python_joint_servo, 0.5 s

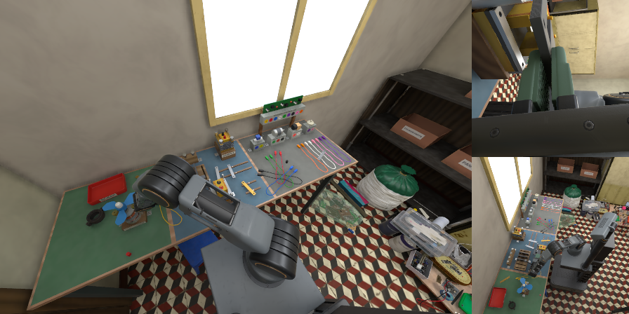R joints -44 55 92 -47 105 66, 413 158 163, -1 -99 -16, 0 -16 99, 7. Torso joints 517. Base. Camera 11 134 763, 61 -27 -75, -41 -91 0
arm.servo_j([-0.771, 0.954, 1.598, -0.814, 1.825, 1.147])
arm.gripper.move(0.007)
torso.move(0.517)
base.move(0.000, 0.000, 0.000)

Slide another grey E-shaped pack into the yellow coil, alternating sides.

arm.servo_j([-0.803, 1.173, 1.519, -0.816, 1.892, 1.247])
arm.gripper.move(0.004)
